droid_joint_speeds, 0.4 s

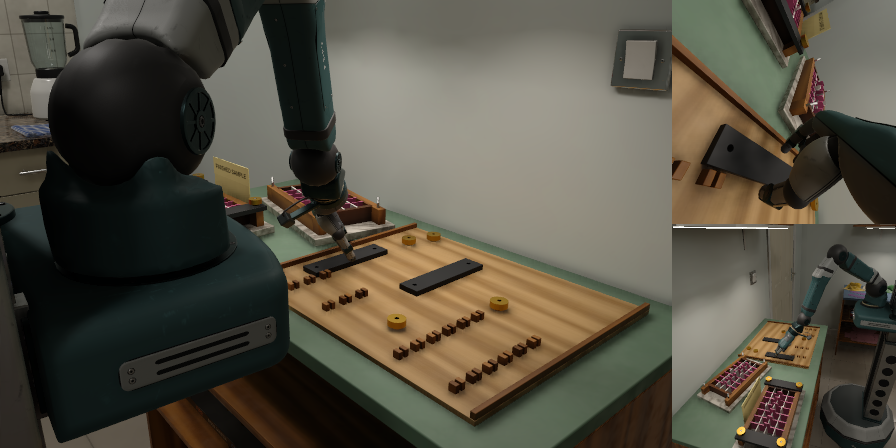R joints -40 51 108 -23 -39, 516 370 858, 41 -15 -90, 34 94 0, 33, tips 15 14 124, 15 80 125, 7 43 74. Torso joints 703. Base. Camera -66 -448 1254, 54 78 -33, 82 -57 -1

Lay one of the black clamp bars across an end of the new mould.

[0.00, 0.09, -0.03, -0.07, -0.03, 0.65, 0.000, 0.000, 0.000, 0.000, 0.000, 0.000, 0.000, 0.000, 0.000, 0.000, 0.000, 0.000, 0.000]
